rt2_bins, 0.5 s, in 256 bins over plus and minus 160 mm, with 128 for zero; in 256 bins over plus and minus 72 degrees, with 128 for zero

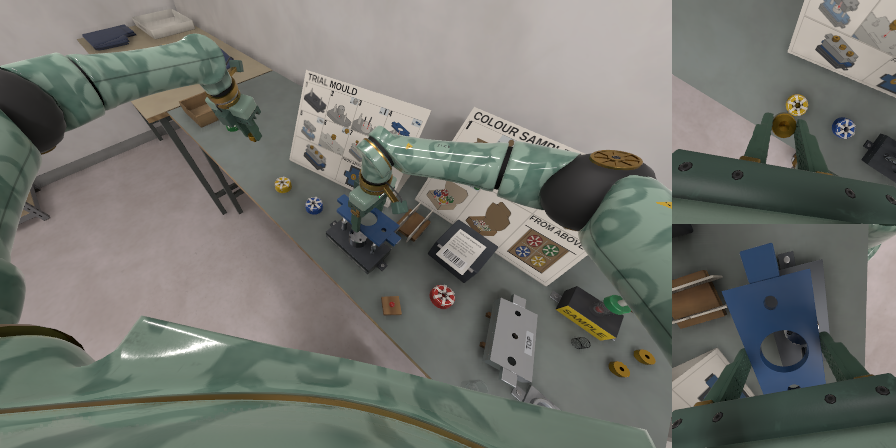R 485 2 116, 0 0 -100, -82 57 0, 80. L 634 352 215, 29 -7 -95, -25 -97 -1, 27. Base. Camera 119 14 613, 55 11 -83, 19 -98 0

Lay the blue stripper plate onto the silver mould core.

0 114 139 112 128 129 127 94 128 128 128 128 128 128 255 128 128 128
